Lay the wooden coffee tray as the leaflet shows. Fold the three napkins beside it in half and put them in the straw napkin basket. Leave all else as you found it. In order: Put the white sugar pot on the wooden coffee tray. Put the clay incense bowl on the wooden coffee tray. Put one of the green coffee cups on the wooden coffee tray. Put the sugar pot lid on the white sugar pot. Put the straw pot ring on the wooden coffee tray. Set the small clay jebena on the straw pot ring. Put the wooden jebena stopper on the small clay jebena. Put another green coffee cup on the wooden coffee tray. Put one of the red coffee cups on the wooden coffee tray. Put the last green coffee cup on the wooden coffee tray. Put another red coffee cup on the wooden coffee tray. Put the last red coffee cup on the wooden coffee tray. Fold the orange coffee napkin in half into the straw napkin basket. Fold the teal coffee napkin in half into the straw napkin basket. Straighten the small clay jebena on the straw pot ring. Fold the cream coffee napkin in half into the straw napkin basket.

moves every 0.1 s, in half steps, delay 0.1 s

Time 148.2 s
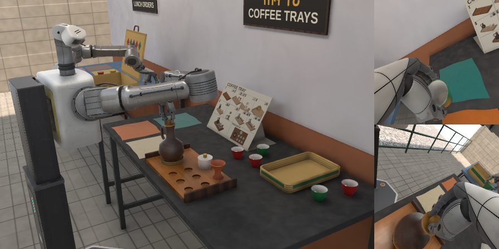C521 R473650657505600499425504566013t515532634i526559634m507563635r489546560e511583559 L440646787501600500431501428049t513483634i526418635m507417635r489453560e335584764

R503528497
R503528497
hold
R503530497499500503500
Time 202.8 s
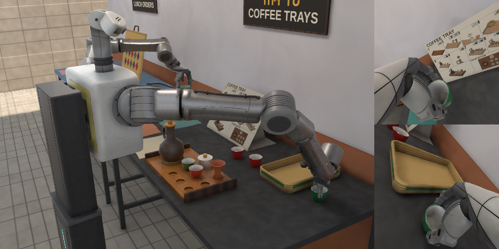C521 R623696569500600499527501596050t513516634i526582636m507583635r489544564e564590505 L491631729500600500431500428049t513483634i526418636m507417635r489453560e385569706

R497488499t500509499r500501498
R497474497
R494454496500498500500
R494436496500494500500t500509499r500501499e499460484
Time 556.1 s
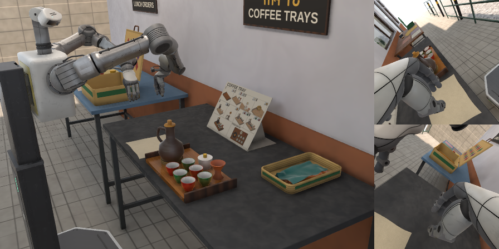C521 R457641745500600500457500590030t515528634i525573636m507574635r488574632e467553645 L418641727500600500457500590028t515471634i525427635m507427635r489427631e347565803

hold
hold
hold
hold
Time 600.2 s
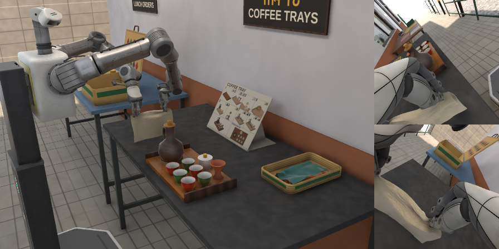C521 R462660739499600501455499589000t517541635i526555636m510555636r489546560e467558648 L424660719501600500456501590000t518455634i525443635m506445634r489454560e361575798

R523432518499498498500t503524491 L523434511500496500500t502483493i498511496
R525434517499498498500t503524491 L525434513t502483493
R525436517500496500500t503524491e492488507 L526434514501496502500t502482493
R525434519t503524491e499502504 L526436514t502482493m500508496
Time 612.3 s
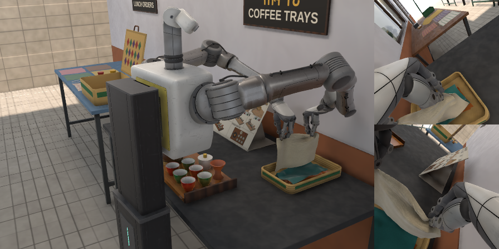C521 R634664639500600500451500587000t517542635i526555636m506555636r489546560e618572549 L597658617500600500451500587000t518455634i526443636m506445634r489454560e523578688

R513518475t503524491 L510520473500500500500t502482493
R511520477t503524491 L509520476t502482493
R509522478t503524491 L509522478t502482493
R509524478t503524491 L508524478t502482493
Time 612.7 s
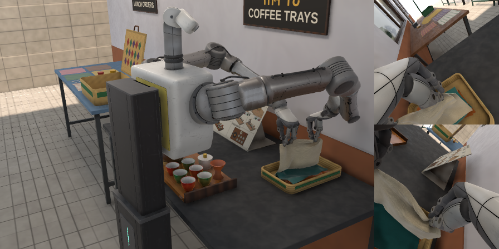C521 R637669634500600500451500587000t517542635i526555636m506555636r489546560e619575545 L600663612500600500451500587000t518455634i526443636m506445634r489454560e527581685

R509524478t503524491 L508524478t502482493
R508524480t503524491 L508524478t502482493
R508522480t503524491 L509524478t502482493
R508524480t503524491 L508524478t502482493
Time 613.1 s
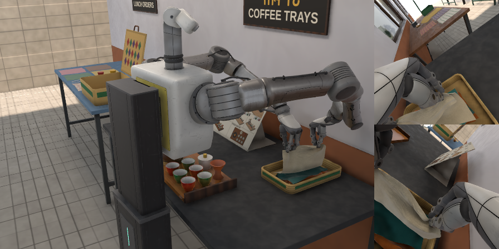C521 R639674629500600500451500587000t517542635i526555636m506555636r489546560e620579542 L602668608500600500451500587000t518455634i526443636m506445634r489454560e531585681

R510522480t503524491 L508524480t502482493
R510524480t503524491 L508524478t502482493
R510524480t503524491 L509524478t502482493
R508524480t503524491 L509522478t502482493
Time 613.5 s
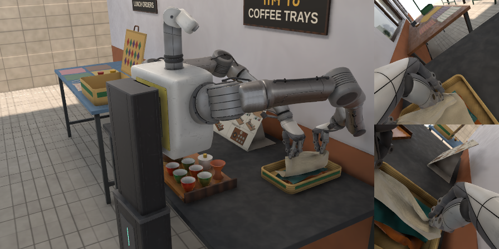C521 R641680625500600500451500587000t517542635i526555636m506555636r489546560e621583540 L604674604500600500451500587000t518455634i526443636m506445634r489454560e534589677

R508522480t503524491 L508522480t502482493
R507518483t503524491 L505518484t502482493
R504514488t503524491 L502514487t502482493
R501510491t503524491 L501510491t502482493
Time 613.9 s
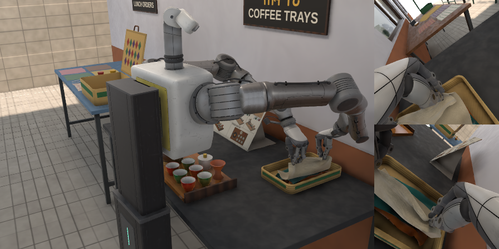C521 R644685621500600500451500587000t517542635i526555636m506555636r489546560e621587538 L607679599500600500451500587000t518455634i526443636m506445634r489454560e537593673

R500504494t503524491 L500506494500500500500t502482493
Rt503524491 L499502496t502482493
Rt503524491 Lt502482493
Rt503524491 Lt502482493
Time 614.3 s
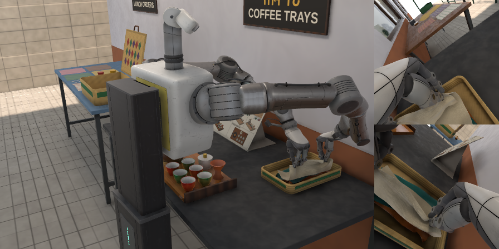C521 R645686620500600500451500587000t517542635i526555636m506555636r489546560e622588537 L607681598500600500451500587000t518455634i526443636m506445634r489454560e538594672

Rt503524491 Lt502482493
R497496503t503524491 L494494502t502482493
R494490506t503524491 L493490504t502482493
R491484511t503524491 L491484511t502482493
R489476516t503524491 L487476517t502482493
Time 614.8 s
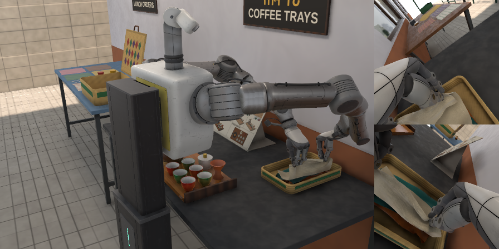C521 R644685621500600500451500587000t517542635i526555636m506555636r489546560e621588538 L607680599500600500451500587000t518455634i526443636m506445634r489454560e538594672

R485470520t503524491 L484470520t502482493
R484466522t503524491 L482468523t502482493
R483462525t503524491 L482466523t502482493
R483464525t503524491 L483464525t502482493
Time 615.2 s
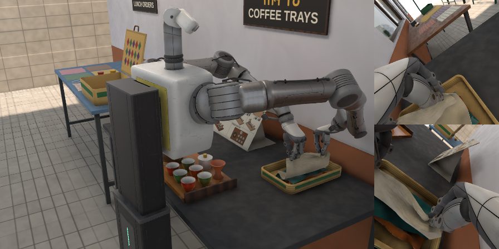C521 R642679625500600500451500587000t517542635i526555636m506555636r489546560e621584539 L604674603500600500451500587000t518455634i526443636m506445634r489454560e535589676

R486464526t503524491e491478530 L483464525t502482493
R486464526t503524491e491478530 L483464525t502482493
R484462527t503524491e492480526 L483464525t502482493
R483462525500500500500t503524491e493486523 L483464525t502482493
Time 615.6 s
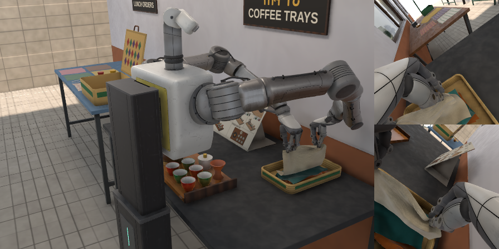C521 R639672630500600500451500587000t517542635i526555636m506555636r489546560e620578543 L602666609500600500451500587000t518455634i526443636m506445634r489454560e531584681

R481466525t503524491e493494523 L480466523t502482493
R482466527t503524491e491490524 L481464525t502482493
R480468530t503524491 L482468527t502482493
R479472532t503524491 L480470528t502482493
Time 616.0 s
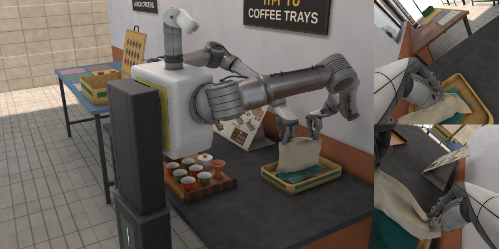C521 R635665636500600500451500587000t517542635i526555636m506555636r489546560e618573547 L598660614500600500451500587000t518455634i526443636m506445634r489454560e526579686

R477476533t503524491 L480472530t502482493
R477482533t503524491 L479480530t502482493
R479490532t503524491 L480492528t502482493
R482504527t503524491 L484508520t502482493
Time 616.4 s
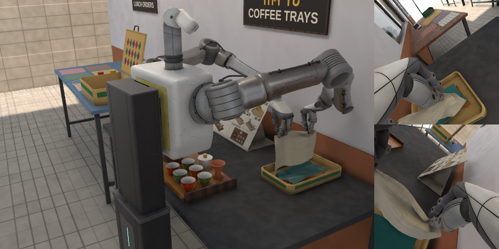C521 R631661643500600500451500587000t517542635i526555636m506555636r489546560e616570551 L594655621500600500451500587000t518455634i526443636m506445634r489454560e520576690

R487512517t503524491 L487516513t502482493
R494514506t503524491 L492518503t502482493
R497510499t503524491 L497512497t502482493
Rt503524491 Lt502482493
